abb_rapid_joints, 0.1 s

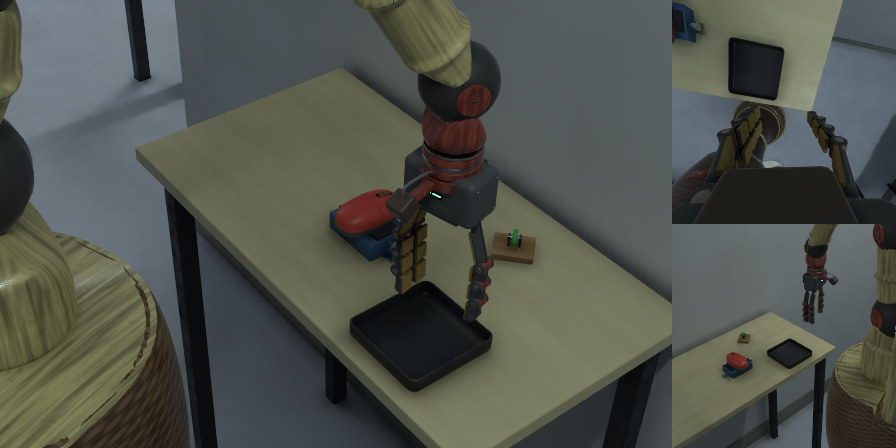R joints 41 11 33 105 -1 32 -33, 395 -318 190, -1 -1 -100, -13 -99 1, 76. Torso joints 337. Camera -457 -736 1063, 64 42 -64, 55 -83 0
MoveAbsJ [40.9,11.3,32.5,104.6,-1.0,31.7,-32.7], vmax, fine, tool0;
g_MoveTo 75.7;
Set_torso [336.5];

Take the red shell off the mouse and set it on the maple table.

MoveAbsJ [35.0,12.4,32.9,103.8,-0.1,30.9,-25.6], vmax, fine, tool0;
